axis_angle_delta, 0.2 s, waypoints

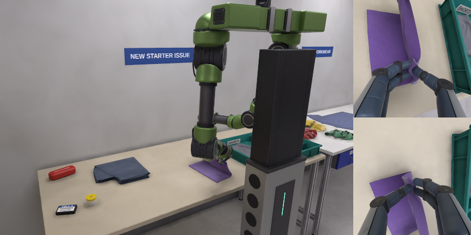R 565 -111 110, 13 -33 -94, -4 -95 32, 1, tips 0 -8 142, 12 11 145, -12 9 145. L 351 -120 101, 50 -32 -80, -17 -95 27, 0, tips 0 8 143, 12 -9 145, -12 -7 144. Base. Camera -768 883 815, 83 -49 -28, -51 -86 0

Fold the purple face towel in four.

right position: 0.0 1.7 -0.9; rotation: -1.00 0.06 0.00 2.2; gripper: 0.0; thumb: 0.0 1.2 -0.6; index: 0.0 -1.3 -0.6; middle: 0.0 -1.2 -0.6
left position: -0.1 1.6 -0.9; rotation: -0.66 0.56 -0.50 3.0; thumb: 0.0 -1.4 -0.7; index: 0.0 1.3 -0.6; middle: 0.0 1.0 -0.5
base: 0.0 0.0 0.0
